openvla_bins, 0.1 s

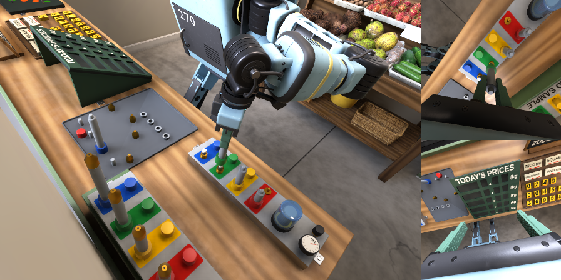R -402 -517 676, -12 67 73, -68 -59 43, 110. L 37 -1 574, -13 67 73, -29 68 -67, 18. Base. Camera 575, 12 -67 -73

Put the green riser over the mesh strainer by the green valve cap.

128 128 128 128 128 128 255 128 129 129 128 128 128 25 128 128 128
